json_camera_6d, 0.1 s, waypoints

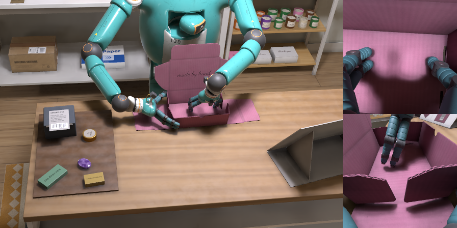R 14 -18 2018, 94 10 33, 16 71 -68, 126, tips 0 -99 128, 12 97 132, -12 91 136. L 136 -33 2071, -17 37 91, 98 -5 20, 89, tips 0 54 145, 12 -52 146, -12 -52 146. Base. Camera 1373, 5 -74 -67
{"right": {"position": [0.014, -0.018, 2.018], "rotation": [0.303, -0.691, -0.656, 0.157, 0.715, -0.681], "gripper": 0.126, "thumb": [0.000, -0.099, 0.128], "index": [0.012, 0.097, 0.132], "middle": [-0.012, 0.091, 0.136]}, "left": {"position": [0.136, -0.033, 2.071], "rotation": [-0.125, -0.925, 0.358, 0.978, -0.054, 0.202], "gripper": 0.089, "thumb": [0.000, 0.054, 0.145], "index": [0.012, -0.052, 0.146], "middle": [-0.012, -0.052, 0.146]}, "base": [0.000, 0.000, 0.000]}

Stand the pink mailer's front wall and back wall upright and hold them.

{"right": {"position": [0.012, -0.018, 2.021], "rotation": [0.295, -0.715, -0.634, 0.167, 0.692, -0.702], "gripper": 0.126, "thumb": [0.000, -0.094, 0.132], "index": [0.012, 0.093, 0.135], "middle": [-0.012, 0.084, 0.139]}, "left": {"position": [0.137, -0.023, 2.083], "rotation": [-0.116, -0.929, 0.352, 0.977, -0.043, 0.207], "gripper": 0.087, "thumb": [0.000, 0.051, 0.146], "index": [0.012, -0.053, 0.147], "middle": [-0.012, -0.054, 0.147]}, "base": [0.000, -0.001, -0.001]}
